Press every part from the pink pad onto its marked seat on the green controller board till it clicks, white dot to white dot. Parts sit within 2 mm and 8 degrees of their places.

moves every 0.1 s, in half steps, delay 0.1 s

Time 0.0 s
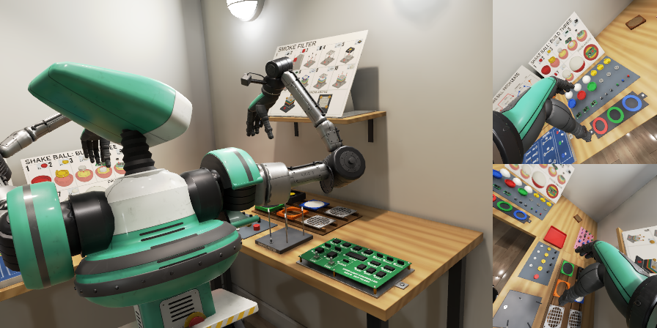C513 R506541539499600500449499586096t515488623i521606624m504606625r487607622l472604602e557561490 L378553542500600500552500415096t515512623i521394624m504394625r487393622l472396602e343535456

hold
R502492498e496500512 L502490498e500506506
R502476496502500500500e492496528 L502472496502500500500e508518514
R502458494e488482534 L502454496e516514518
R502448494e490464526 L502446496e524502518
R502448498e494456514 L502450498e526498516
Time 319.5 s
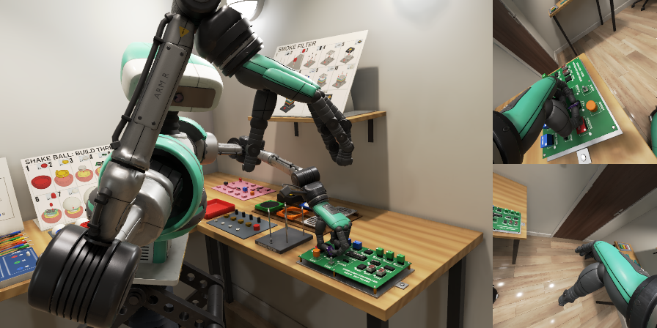C513 R511526367501600500600499506096t515488623i521606624m504606625r487607622l472604602e451549343 L545616474492599488434504575002t518466604i519442607m506456565r490458557l478459552e497560575

Li500503499
Lt500499501i500503499
L498516502t500498500
L498512502t500499501
L500504500t500502502i500499501m500500502r500501502l500500502
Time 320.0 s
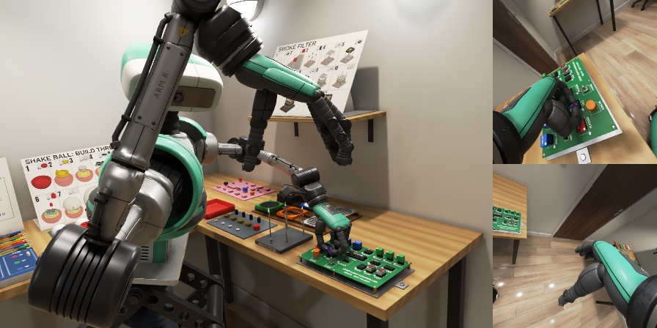C513 R511526367501600500600499506096t515488623i521606624m504606625r487607622l472604602e451549343 L545617475492599488434504575000t518464604i519443606m506456565r490458557l478459552e497560575

L500498498t499504502i499495501m500501507r500502507l500501503
L500498498t500508502i499490501m500500505r500501505l501502506
Lt500509503m500500503
Lt500509502m500500502r500500502l500501504
Lt500507501m500500504
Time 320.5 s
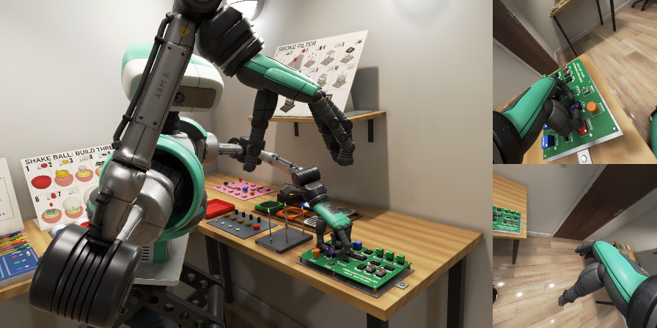C513 R511526367501600500600499506096t515488623i521606624m504606625r487607622l472604602e451549343 L546616474492599488434504575011t517471606i518433608m506456571r490459563l479461559e497560574

Lt500506500r500500502
L498500502t501505501r500500502
L498490502e500490504
L498482502e500486506
L500478500t500499500
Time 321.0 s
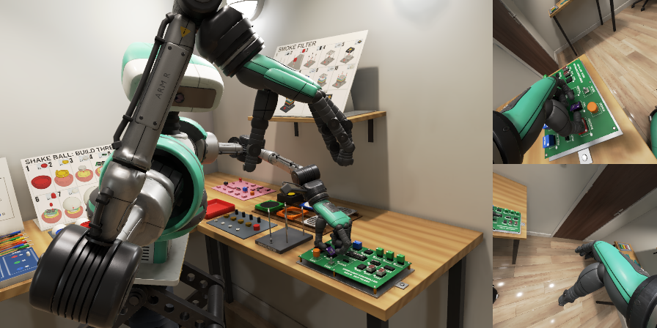C513 R511526367501600500600499506096t515488623i521606624m504606625r487607622l472604602e451549343 L545614474492599488434504575017t518477607i518433608m506456574r490459566l478461560e497558575

L500482500500500496500t500496499i500504500
L502490502504498490500t500495499i500505500
L502496502508498486500t500495500i500505500
L500498502510500486500i501505500
L500500502510500488500t500497500i501505500
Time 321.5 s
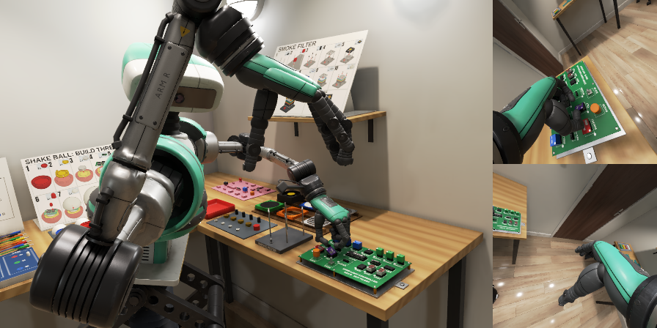C513 R511526367501600500600499506096t515488623i521606624m504606625r487607622l472604602e451549343 L546611475500600492434506575009t518471606i518438608m506456574r490459566l478461560e497557575

L500500500t500497500i501505500
Lt500497500
L502500500500500498500t500497500i500502500
L500504500t500496500
L500510500t500496500
